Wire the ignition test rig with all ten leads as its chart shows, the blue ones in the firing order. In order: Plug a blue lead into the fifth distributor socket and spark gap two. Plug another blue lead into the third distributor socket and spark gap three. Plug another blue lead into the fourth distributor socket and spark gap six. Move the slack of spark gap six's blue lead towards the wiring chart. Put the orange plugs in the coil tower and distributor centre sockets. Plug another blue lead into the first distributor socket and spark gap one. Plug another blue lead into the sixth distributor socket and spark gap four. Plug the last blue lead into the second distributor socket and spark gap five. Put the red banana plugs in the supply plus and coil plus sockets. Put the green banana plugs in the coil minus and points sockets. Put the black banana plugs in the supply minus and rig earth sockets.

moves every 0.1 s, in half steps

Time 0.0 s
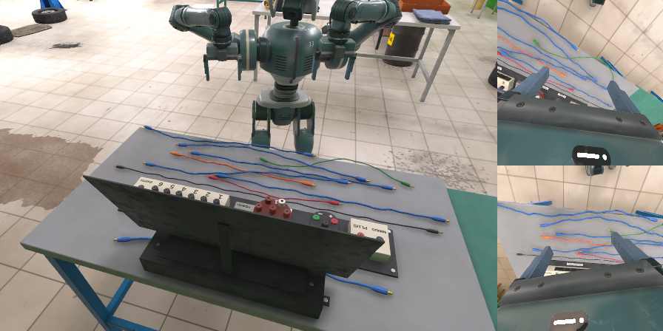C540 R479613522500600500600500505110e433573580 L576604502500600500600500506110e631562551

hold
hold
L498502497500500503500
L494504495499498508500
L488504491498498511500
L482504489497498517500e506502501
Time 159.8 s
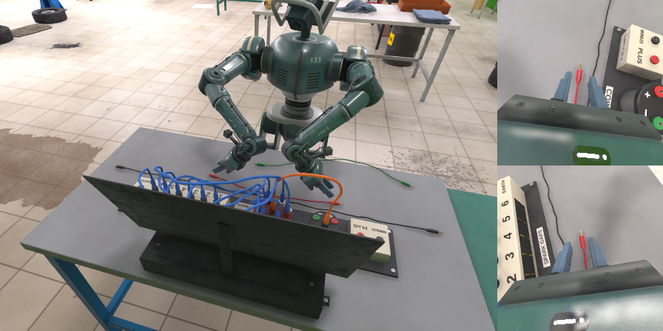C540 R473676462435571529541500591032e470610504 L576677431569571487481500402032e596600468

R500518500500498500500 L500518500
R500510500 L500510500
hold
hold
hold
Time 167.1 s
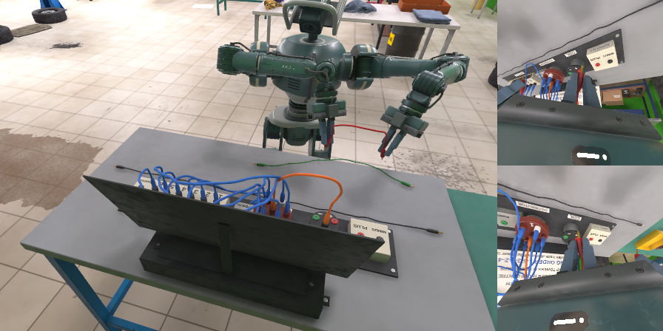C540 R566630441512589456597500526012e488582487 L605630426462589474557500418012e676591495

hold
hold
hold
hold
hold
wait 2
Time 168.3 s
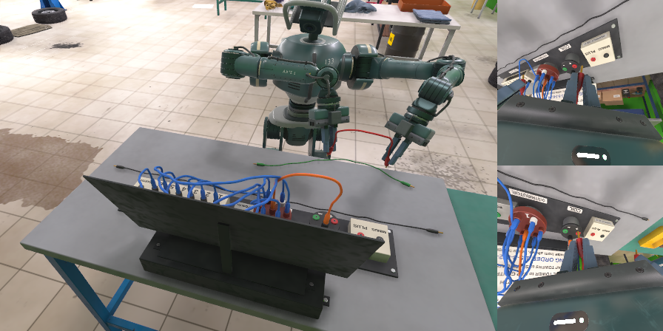C540 R566630428512589457597500526012e491584485 L604630414462589475557501418012e669592489

R497506408497500500500e534518485 L493508409498500501500e434506454
R498514412493500498500e531520488 L487520415495500506500e440514459
R500526423488500497500e525526487 L481536427492498509500
R507542435482500496500 L476556443489498513500
R510554446478500494500 L469570458486500518500
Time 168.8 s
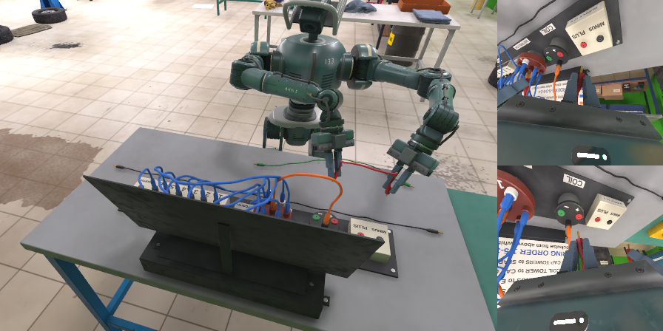C540 R566638407514584448597500525012e499592481 L599640394455584469557500418012e655598479

R510562453475500493500 L468584469484500519500
R511564457475500493500 L467586475485500521500
R511564465478500494500 L469582478487500519500
R509560471484500495500e508534494 L474574482489500515500e492550496
R506550478489500495500e509526496 L481558487493500510500
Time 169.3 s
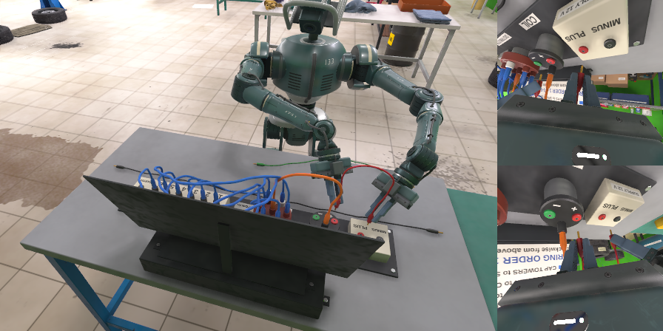C540 R568655397517572433597500525012e500603479 L591662388442571461557500418012e654615477

R505538484493500498500 L486544491
R504528492 L492530493498498501500
R502518496 L495518496
hold
L500500500
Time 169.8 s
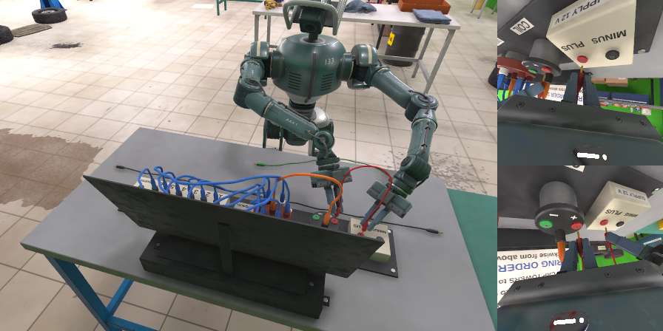C540 R569660395518571432597500525012e502607478 L589668387442570459557500418012e652619477

hold
hold
hold
hold
hold
hold
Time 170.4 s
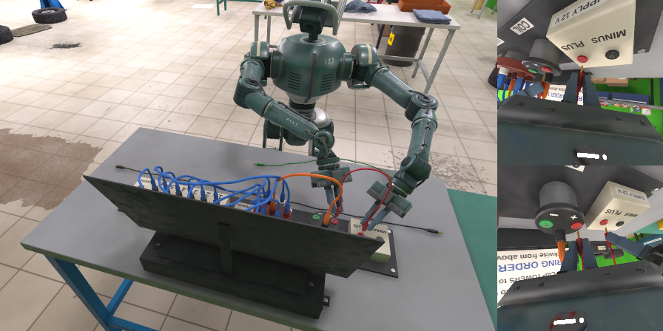C540 R569660395518571432597500525012e502607479 L589668387442570459557500418012e652619477

R498502501 L498504501
R497506500 L498508501
R499512498 L498512501
R499514498 L498514501
R500516500 L498518501
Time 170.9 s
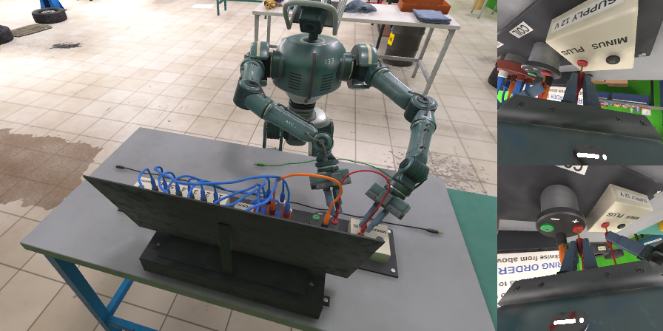C540 R569662395518571432597500525012e502608478 L589670387442570459557500418012e652620477

R500518500 L500518500
R501518502 L500516500
R501516502 L500516500
L500516500
R498508501
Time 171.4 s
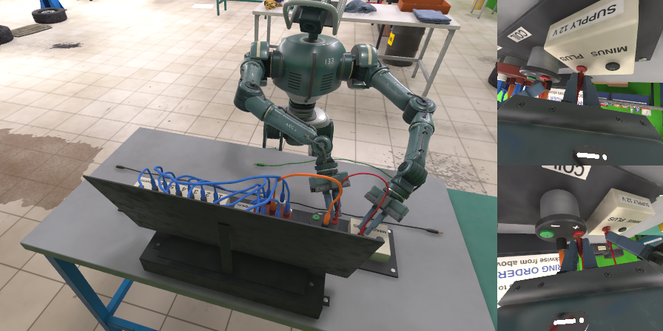C540 R569665395518570431597500525012e502610478 L588673387441570459557500418012e651622477

hold
hold
R500518503 L501520502
R500530503 L501532502
R500536503 L501540502
R498542504 L501546502
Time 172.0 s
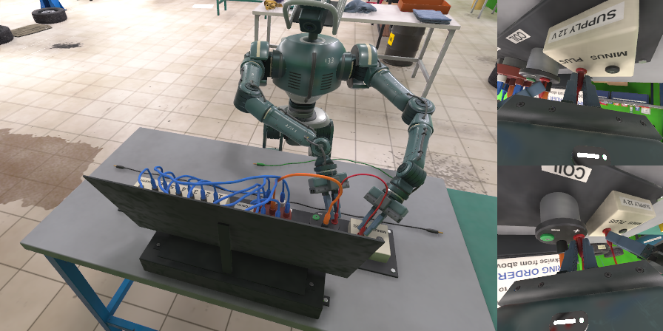C540 R569667395518569430597500525012e502612478 L589675387441568458558499418012e651624477

R498538504 L504540502
R498534504 L504536502
R497518502e502494499 L501520502
R498500501e503484500 L500502500e498496497
R500496500 L500498500e496488495
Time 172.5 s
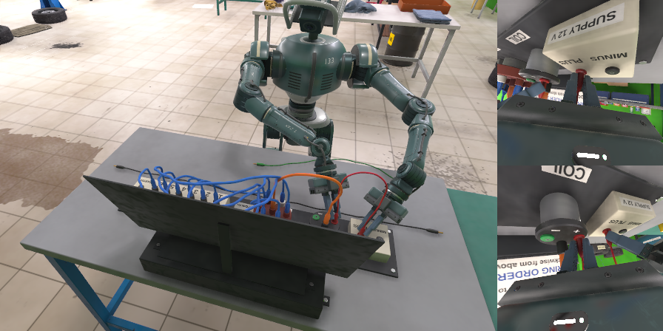C540 R569667394518570431597499525012e502610478 L588675387441569459557500418012e651624477

hold
R498496501
hold
hold
hold
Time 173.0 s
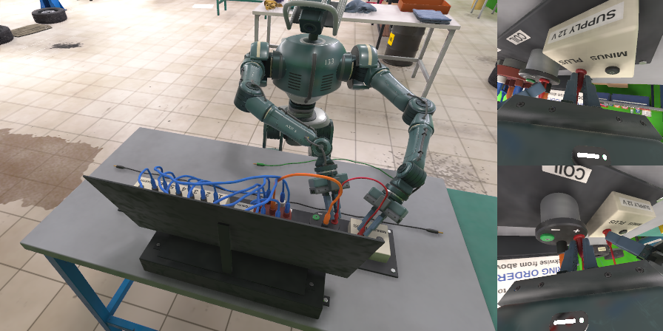C540 R569667394518571432597500525012e503610478 L588675387442570459557500418012e651623477

hold
R498496501498500501510 L501496502500500500510
hold
hold
R500500500
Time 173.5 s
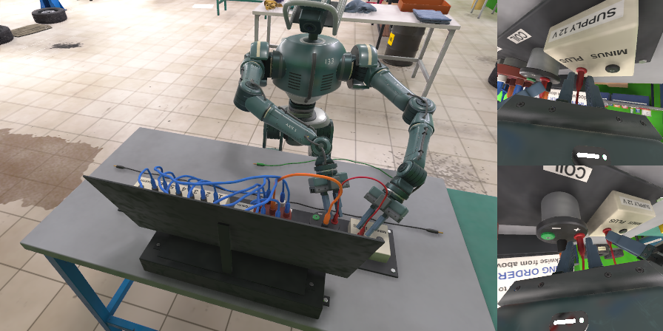C540 R568666395518571431597500525022e502610478 L589674387442570459557500418022e651623477

hold
hold
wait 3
L498502501
hold
hold
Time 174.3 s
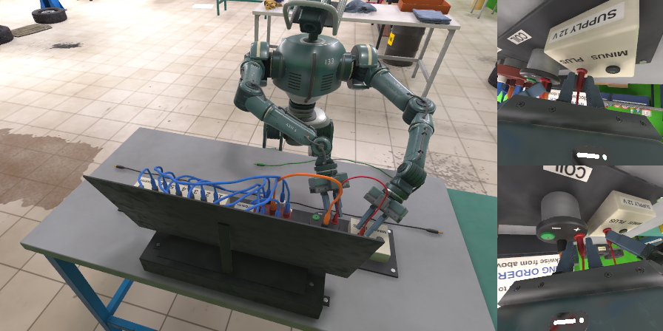C540 R569666395518571431597500525022e502610478 L588674387442570459557500418022e651623477

hold
R499494506 L505494504
R497484512 L510486507
R493470525 L522472513
R490460537 L531458522
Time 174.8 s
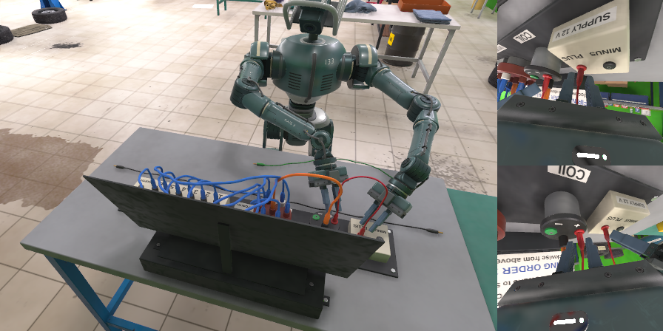C540 R568662399518571431597500525022e499607479 L592670389442570459557500418022e655621478

R485450551503498500500 L542448531502502499500
R482446560503498500510 L547446537503504498510
R481454566508496501500e456456518 L547452540504506495500
R482468567514490505500 L542464544506510488500e539466523
R481486566519486506500e479478508 L536484546510516483500e522468516
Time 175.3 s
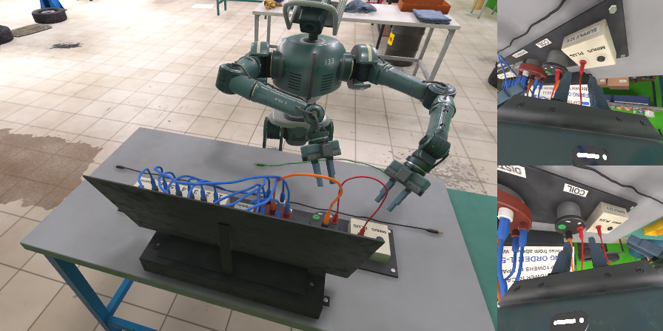C540 R563650416520576438595501531032e487596483 L604658400444575465552499415032e669613485

R481500566523482508500e466486515 L531498546512520479500
R481510566527480510500 L529508546514522475500
R480510567528480512500 L528508544513522473500
R480510567527480513500 L526508545511522475500
R478512565527478513500 L527510547510522473500
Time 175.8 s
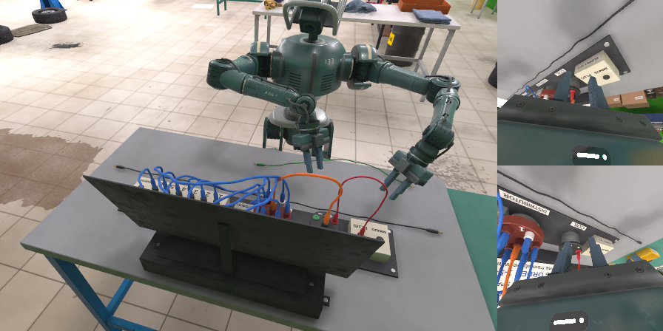C540 R558652432521589459589500546032e479594486 L611659412457589483535500406032e671607487

R478512565526478515500 L528510544510522473500
R478510565525480517500e494490505 L529510543509522471500e500478503
R477508564525480517500e496488505 L529508543507522472500
R477508564525480517500 L529506543506522471500
R477510564523480518500 L529508543506522471500
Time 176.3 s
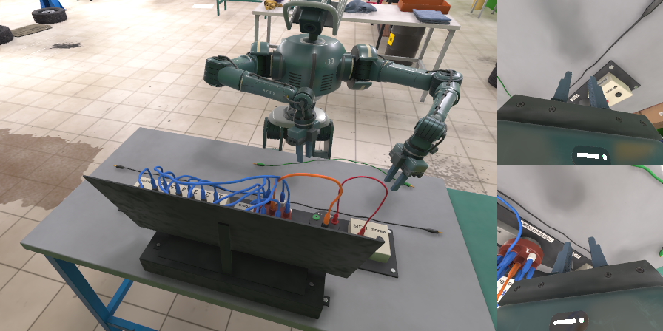C540 R552655452511598487576500565032e477592488 L620662425483598498512500401032e672603488

R477508559521480519500 L528506542504522472500
R474510556520480520500 L528508542502522472500
R474512549520480520500 L530510540499522471500
R475516541521480522500 L531512539499522471500e507482510
R474520532519480523500 L531514539499522471500e507484510
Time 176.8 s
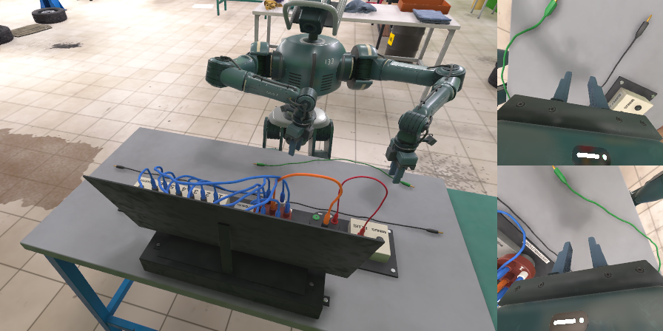C540 R545659466492600506562500578032e479592487 L628664436510600498491499400032e674599491

R473520527518480524500 L530514540499522471500
R472520526517480523500 L528514539497522472500
R472520523515480524500 L530512538494522472500
R471518521513480525500e527498490 L529512536493522473500
R471518521513480525500 L530514538492522472500
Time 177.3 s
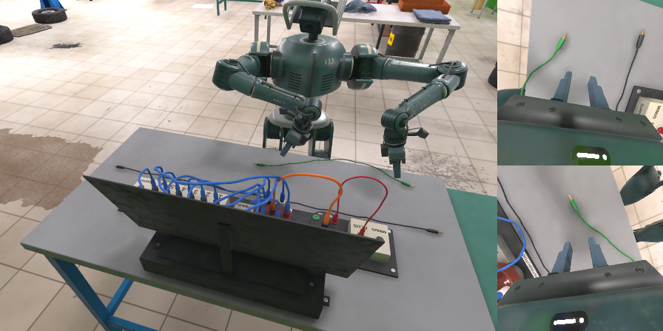C540 R537664472468593517546500589032e485593484 L636668447534593488470499405032e677597494

R473518520512478526500 L530514538492522472500
R473518520512478526500 L527514537490522473500
R473516520510480527500 L526512535488520474500
R473516520509480526500 L526512533488520474500
R473518520509480526500e535494494 L526512533488522477500
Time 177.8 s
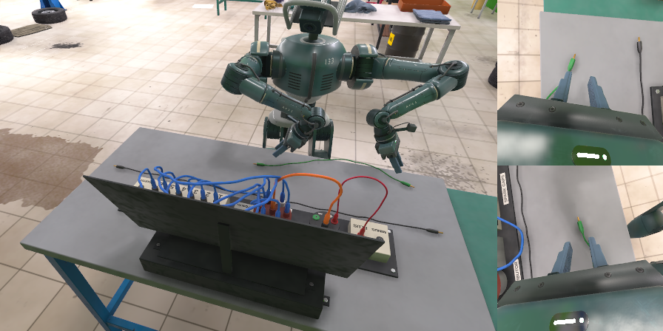C540 R529669478442580517527500596032e493595482 L644672457552580470450500413032e680598497

R475524516505484524500e544486495 L523518528489518481500
R477526512504486519500e534498495 L521524522490514483500
R482530509502490513500 L517528513493510488500
R485530506500494507500 L511528505495506494500e506526501
R491524504 L507524500e507526502
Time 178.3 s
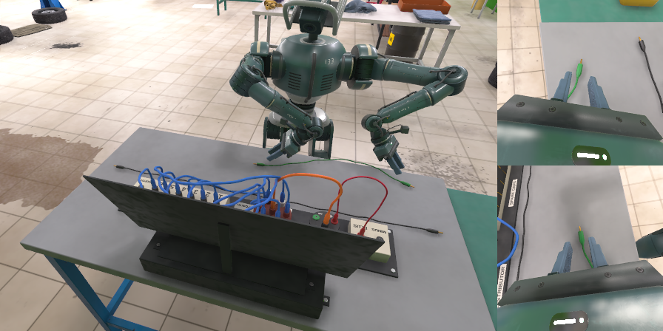C540 R524677481430571512518500598032e500596480 L649678461557571458441500419032e682603498

R496516501 L506518498
R497510500
L500502500
hold
hold
R491504502 L510506493500502500500e511514512
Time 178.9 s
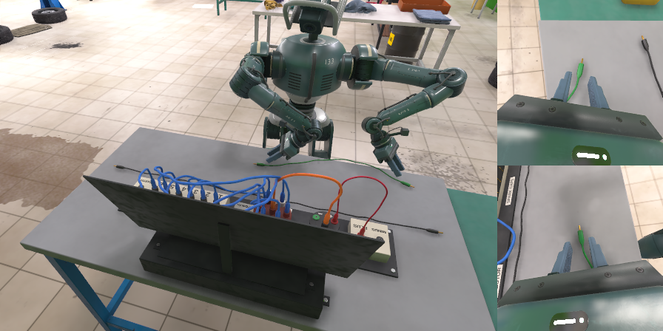C540 R523679481431571512518500598032e500598480 L649680461557571458441500419032e682605498

R482512503501502502500 L520512483500504500500e517522520
R472520506501504502500 L529524479502504499500e522524523
R462528506500504500500 L532530476500504500500e519528523
R466530505 L524532482e509524513
R476530505500502500500 L511530492e503514500
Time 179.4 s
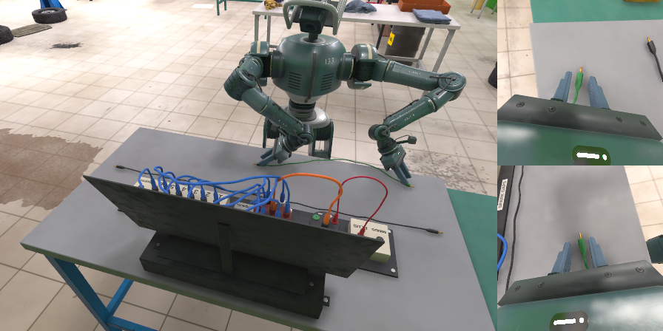C540 R516685482430570514520500598032e495600480 L656686456556571457439500421032e687611503

R487528502e494512499 L503522498e499514498
R494520499e499512498 L500510497e501512502
R500514500e499508498 L500504500
R501510502
hold
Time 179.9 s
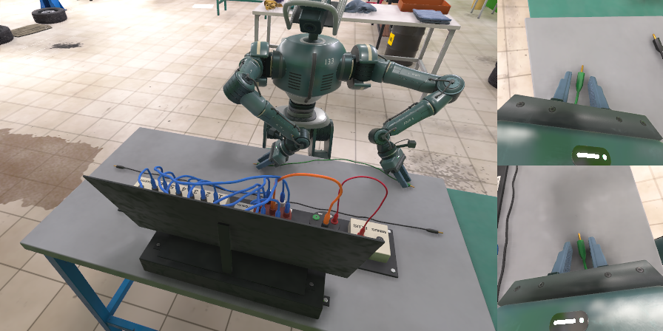C540 R514689482430570514521501598032e495603480 L656689455556571457439500421032e686614503

hold
R500512500502500496468 L500502500500500500468
hold
hold
hold
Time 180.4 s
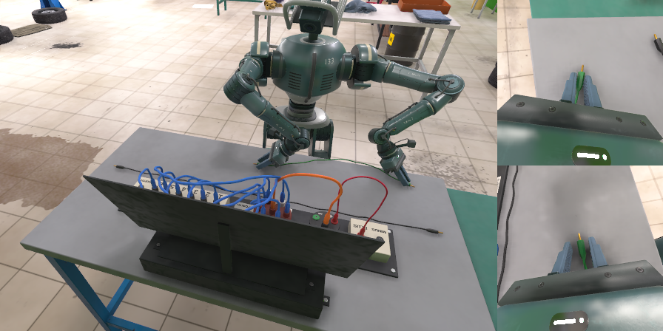C540 R514689482430570515521501598032e495603480 L657689456556570457439500421013e687614503

hold
hold
hold
hold
hold
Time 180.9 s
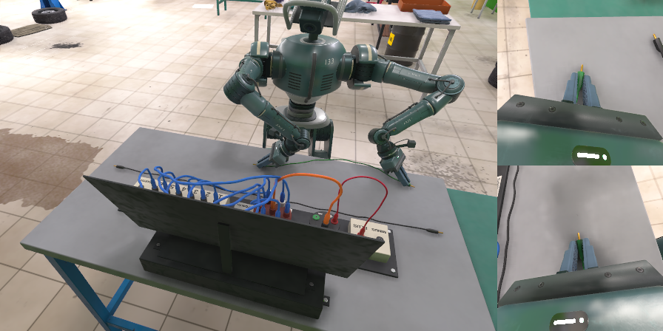C540 R514689482430570514521501598012e495603480 L656689456556571457439500421011e686614503

hold
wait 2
R502504506 L499494498
R502494506502502496500 L496484498501500502500
R502476503500506493500 L492468499502496503500
R503458498498510491500 L490458500505490506500
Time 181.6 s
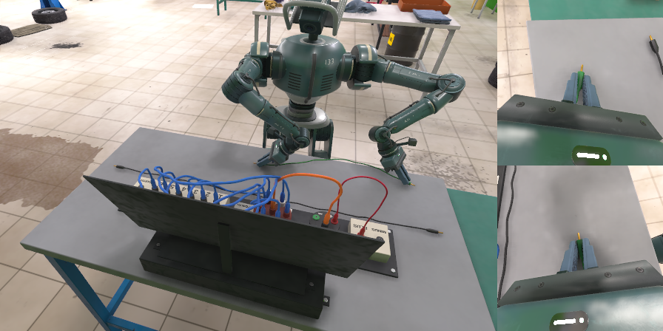C540 R514687482432572516523500597012e493601481 L655686455555572458440500420011e687612503

R502448493497516485500 L486448498508484511500
R501444492494520482500 L482444496512480516500
R498442491492524479500 L479440495513476521500
R498442491492526479500e443460534 L478440494511474522500
R500444490491526477500e447464536 L478442494511474522500
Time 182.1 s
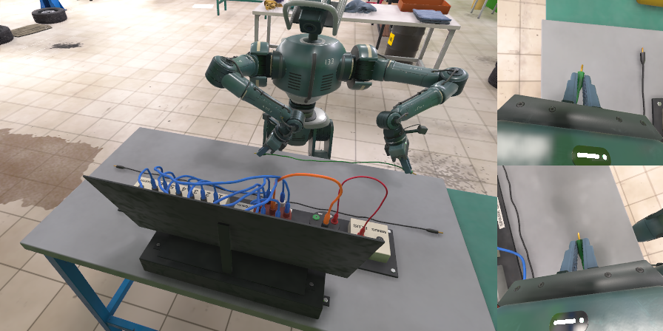C540 R514671480450584523541500591012e478591488 L650670454550583476457500410011e687606503

R501444487489526478500 L478442494511474525500
R499442486487528479500 L475444493509474526500
R500438483485528479500 L471448491508474524500
R497432475485526479500 L465456486506474525500
R495426466485524479500 L456462480505476526500
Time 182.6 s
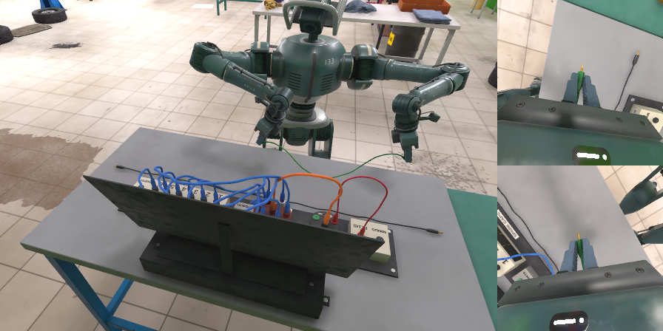C540 R514653475475595520563500578012e464584499 L643655452532595494481500402011e684601501

R494418458483522480500e470474540 L448472476505478526500e478484477
R493414450481522481500e477472537 L441480474503478528500
R491410447480522483500e484478532 L440482472500478527500
R490408445478522484500e487482527 L438484469500478527500
R489408444478522484500e494480522 L438484469500478527500
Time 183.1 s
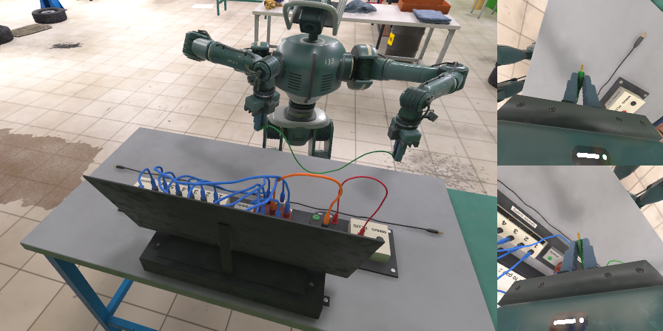C540 R512629462496600505578500562012e458578509 L627649444508600500502500400011e678599494

R489408441478524484500e499478518 L435482468498478528500
R490408443477522485500e503478515 L436482467496478528500
R489410444475522486500e505478511 L436480467493478528500
R488426447475524489500 L435480466495476526500
R485450449476526491500 L430478462493476525500
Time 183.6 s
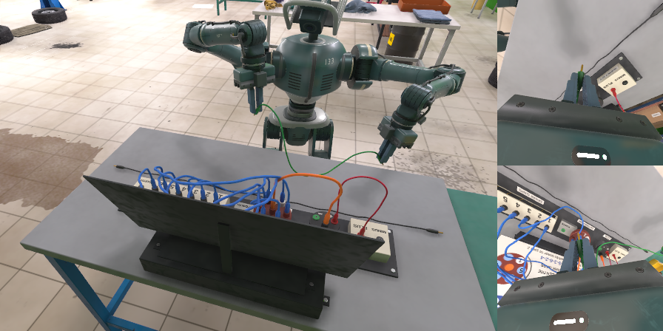C540 R508604447508598483590500543012e459572512 L609644435482598496524500403011e672599489

R483488453480526493500 L426478457493474520500
R482520459482528493500 L422474455493470518500
R478554464484532495500 L417474451493468515500e449486471
R476578468483534497500e479524508 L413472449493468515500e440480469
R476586471484534499500e480522507 L413472449492468513500
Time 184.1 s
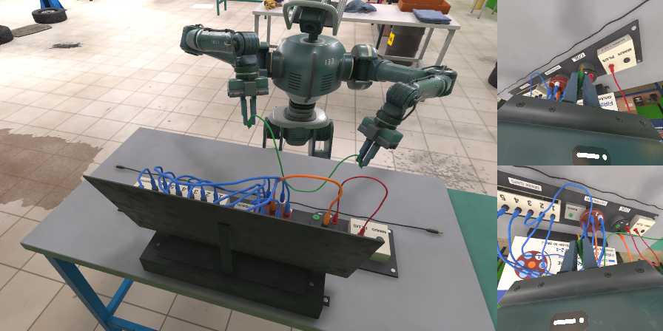C540 R503612435506593464599500516012e455576514 L587637422469594483551501414011e659597481

R478586469484532499500e486524498 L416476450489468513500
R481588467484528499500e488528494 L423488450488472514500
R484590465482522499500e490530490 L434506454488478514500
R487592462478514501500e493530488 L446530460485486516500
R492592462475508503500 L457550465483492517500
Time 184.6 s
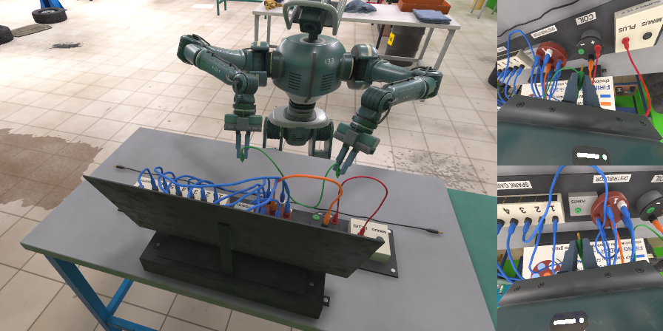C540 R498637426496586449600500492012e452583512 L567636409463586465569500428011e645597475

R495594459474504502500 L465566466481496519500
R496594458474500502500 L469570468481498519500
R496588461477498502500 L473570473485500516500
R498578467481498501500e508544474 L478564477487500512500
R498564474487500499500e509534478 L484554482490500510500
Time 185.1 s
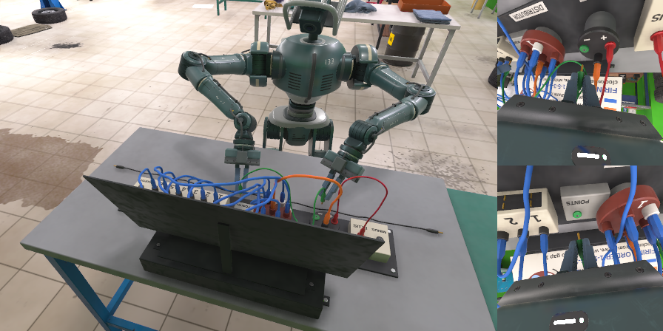C540 R496662415494573432600500491012e453596505 L558655401452573452571500429011e644610474

R500548483493500500500 L489544488
R497532490 L492530493498500501500
R498518494498500501500 L495516496
L499508498
hold
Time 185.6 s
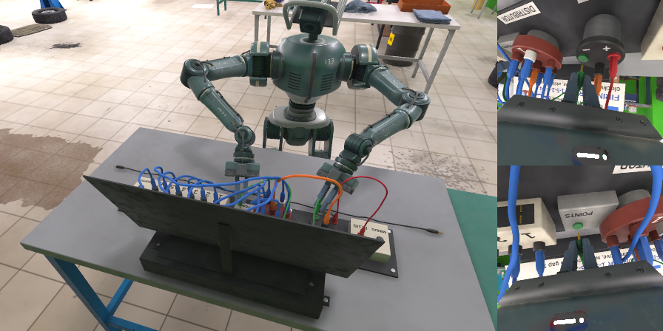C540 R496670412493570429600500491012e454600502 L556662399450571450571500429011e642615473

R500500500
hold
hold
hold
R503504500 L501502502
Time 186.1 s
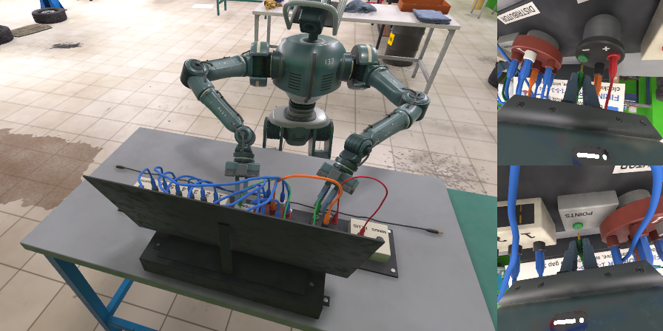C540 R496670412493570429600500491012e454600502 L556662399450571450571500429011e642615473

R503508500 L500506503
R502512499 L498512501
R500514500 L498514501
R500518500 L500516500
R500518500 L500516500
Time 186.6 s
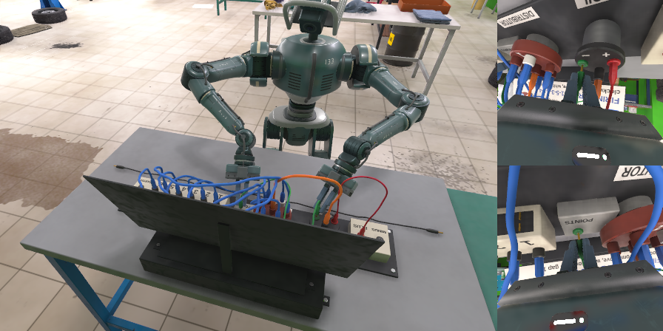C540 R496673412493570429600500491012e455602501 L556665399450571450571500429011e642617473

R500518500 L500518500
R500524500 L500520500
hold
L500512500
hold
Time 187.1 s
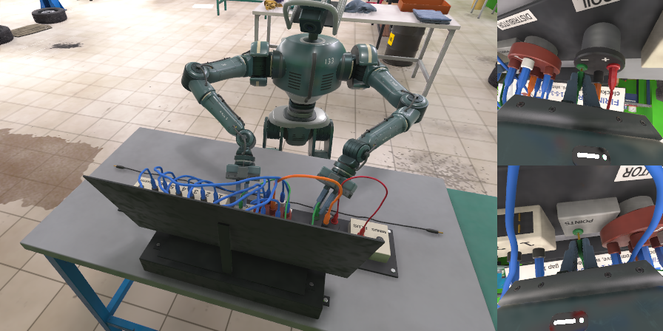C540 R496673412493569428600501491012e455603501 L556667399450570449571500429011e641618473

hold
R500518500
R500512500
R500510500
hold
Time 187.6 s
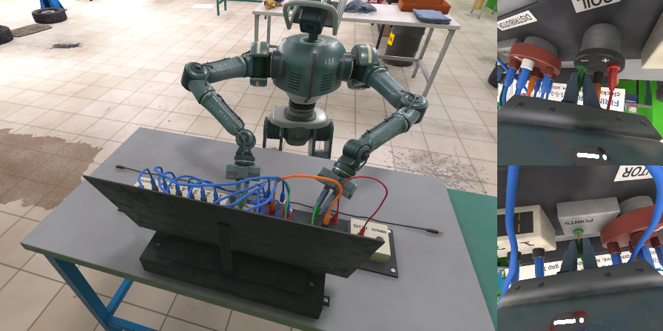C540 R496673412493570428600500491012e455603502 L556667399450570450571500429011e642618473

L501506502
hold
hold
R500502500e505492496
R500496500
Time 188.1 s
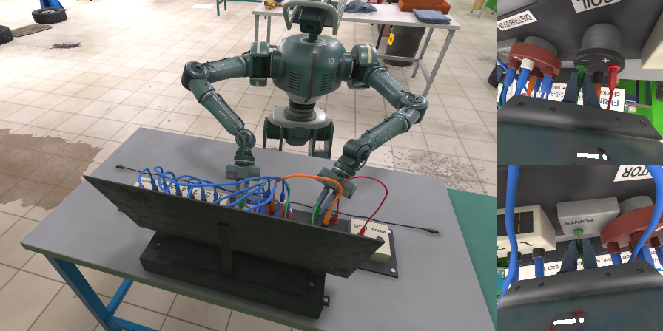C540 R497673412493570429600500491012e455602501 L556667399450570450571500429011e642618473

R500498497
R498502494
R499508496
R500510497
R500508500
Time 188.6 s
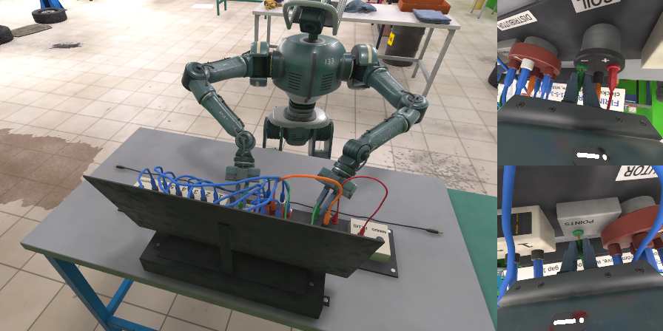C540 R496674411493570429600500491012e455603501 L556667399450570450571500429011e642618473

hold
hold
R501512502 L501514502
R501522502 L501522502
R501530502 L501528502e498506501
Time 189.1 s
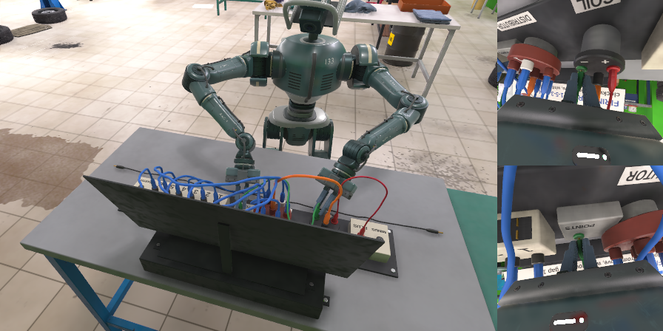C540 R496676411493569428600501491012e455604500 L556668399449570449571500429011e642618473

R501532502 L502534503e498508501
R501534504 L502538503e494512499
R501536504 L502538503e494512499
R501538504 Le498508501
R501534504 L502536503
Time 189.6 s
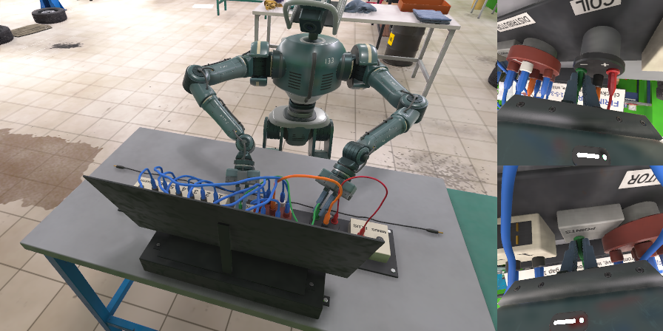C540 R496677411493568427600500490012e455606500 L556669399449568448571499429011e642619473

R501516504 L502518503
R501500502 L501500502
R500496500e505486496 L501496502
hold
R501494502
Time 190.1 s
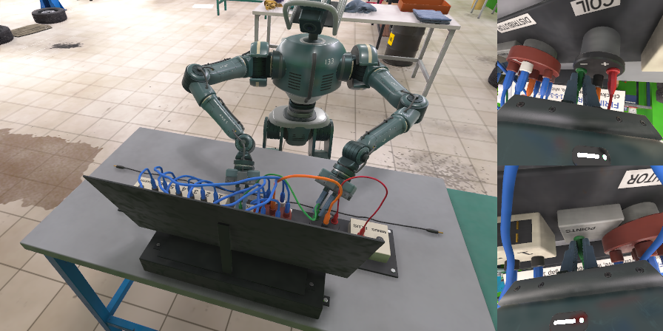C540 R496677411493571429600500491012e456604500 L556669399450571450571500429011e641618473

hold
hold
hold
hold
R501494502499500498510 L501496502500500500510
hold
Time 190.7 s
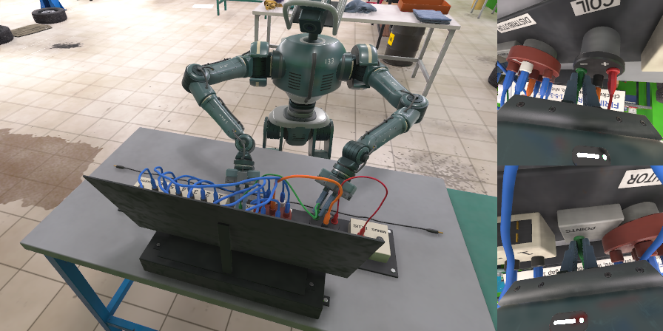C540 R496677411494571429600500491015e456604500 L556668399450571450571500429014e641617473

hold
R498504501
hold
hold
hold
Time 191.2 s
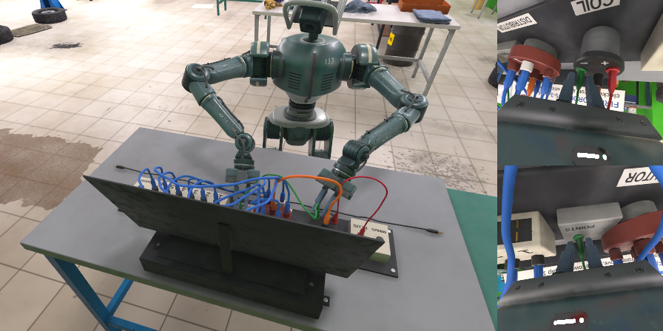C540 R496676411494570429600499491022e455604501 L556668400450571450571500429021e641617473

R499494506 L504492505
R501486512 L510484510
R503472525 L519472519
R503460538 L527462527
R501450552501500502500 L538450534500502500500
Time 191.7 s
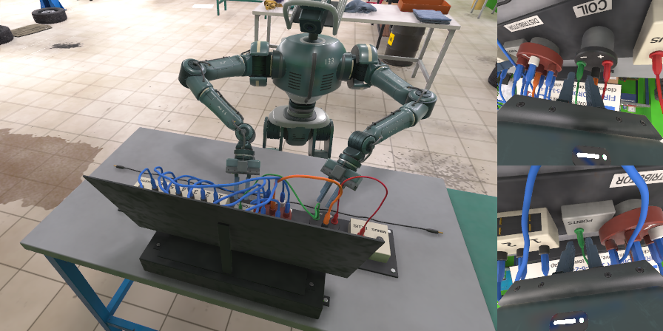C540 R497669418494570429600500491022e452601505 L561661404450571450571500429021e648614475

R498446561503498500510e464486549 L545444541502502499511
R482452563507494500500e458494561 L554454543505504494500
R463466562513490501500e453492574 L558468539508508491500
R443482561520484500500e453498584 L562484534512514486500
R429498559524480499500e455522588 L566500529516516481500
